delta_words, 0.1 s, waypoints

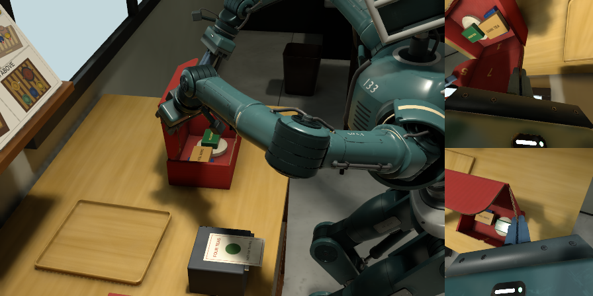R -77 655 1303, -51 83 -23, -35 5 94, 2. L -132 658 1037, -35 81 46, -75 4 -66, 2. Base. Camera 1644, -2 57 82, 100 3 0

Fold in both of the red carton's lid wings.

R right 10 down 2 near 10 tipaway 1 cw 10 tipleft 4 close 2 L right 14 down 2 away 8 ccw 12 tipleft 3 close 2 B500500500
